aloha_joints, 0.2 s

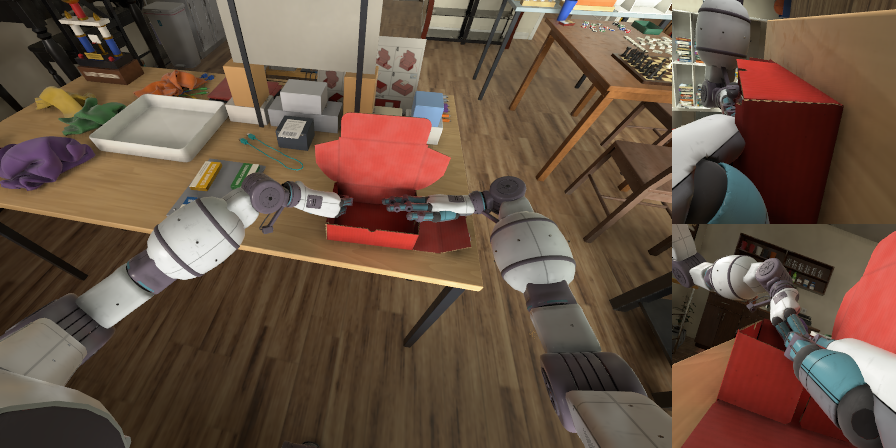R joints 54 23 -20 70 97 -91 -71, 694 -128 -9, -23 47 -85, 8 88 47, 33, tips 64 130 91, 37 178 119, 6 189 126. L joints 43 42 -33 108 66 -41 -83, 719 130 36, 76 -11 -64, 11 99 -5, 9, tips 19 -44 151, 30 -74 153, 6 -74 153. Torso joints 476. Base. Camera 188 15 631, 60 12 -79, 20 -98 0
[0.751, 0.729, -0.583, 1.888, 1.150, -0.708, -1.457, 0.08, 0.019, -0.044, 0.151, 0.030, -0.074, 0.153, 0.006, -0.074, 0.153, 0.950, 0.406, -0.356, 1.219, 1.686, -1.587, -1.231, 0.27, 0.064, 0.130, 0.091, 0.037, 0.178, 0.119, 0.006, 0.189, 0.126, 0.476, 0.000, 0.000, 0.000]

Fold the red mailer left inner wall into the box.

[0.748, 0.721, -0.599, 1.882, 1.098, -0.696, -1.480, 0.00, 0.024, -0.059, 0.146, 0.030, -0.065, 0.150, 0.006, -0.071, 0.152, 0.954, 0.404, -0.358, 1.215, 1.683, -1.587, -1.235, 0.28, 0.066, 0.129, 0.092, 0.037, 0.178, 0.119, 0.006, 0.190, 0.126, 0.475, 0.000, 0.000, 0.000]
